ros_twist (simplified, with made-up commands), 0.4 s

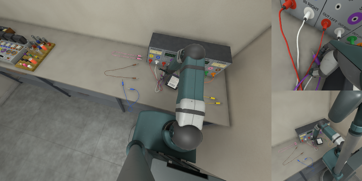R 607 77 856, -26 21 -94, 93 -23 -30, 14, tips 17 26 107, 17 66 108, 7 43 74. Base. Camera -2 189 1756, 40 11 -91, 26 -96 0

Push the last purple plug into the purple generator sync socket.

twist: {linear: {x: 0.003, y: 0.008, z: -0.008}, angular: {x: 0.07, y: -0.37, z: -0.05}}
gripper: {position: 0.000}
thumb: {thumb_x: 0.001, thumb_y: 0.019, thumb_z: -0.005}
index: {index_x: 0.002, index_y: -0.016, index_z: -0.006}
middle: {middle_x: 0.000, middle_y: 0.000, middle_z: -0.004}
cmd_vel: {linear: {x: 0.000, y: 0.000}, angular: {z: 0.000}}
